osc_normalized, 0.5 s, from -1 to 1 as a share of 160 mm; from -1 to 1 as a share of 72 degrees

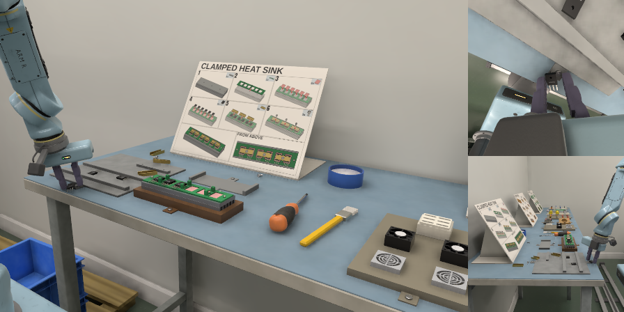R 363 150 11, 22 -2 -97, 70 -69 17, 24. Base. Camera -156 -639 335, 81 52 -28, 54 -84 2

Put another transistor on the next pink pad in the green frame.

[0.000, 0.000, 0.000, 0.000, 0.000, 0.000, 0.71, 0.000, 0.000, 0.000]
